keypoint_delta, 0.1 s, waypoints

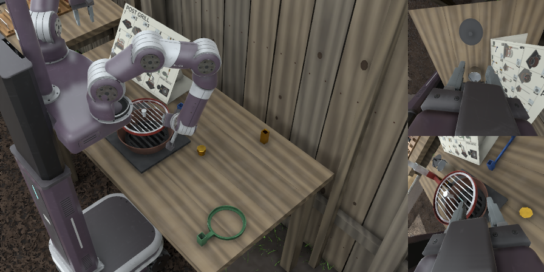R -124 1254 1271, -27 63 73, 94 33 6, 50. L -517 1146 1778, 0 100 -1, 89 0 45, 50. Base. Camera 1427, 0 73 69, 100 0 0

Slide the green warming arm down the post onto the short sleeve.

R544518445523502515526493504 L500500499500499501500500502 B501500500
